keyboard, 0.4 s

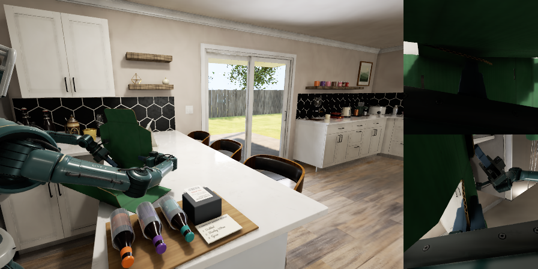R -338 326 983, -88 0 48, -48 2 -87, 3. L -519 395 1045, 61 77 20, 68 -37 -63, 0. Base. Camera 466, 0 20 98, 100 1 0

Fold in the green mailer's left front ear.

R> x2 L> a67 r63 s38 k8 e2 l1
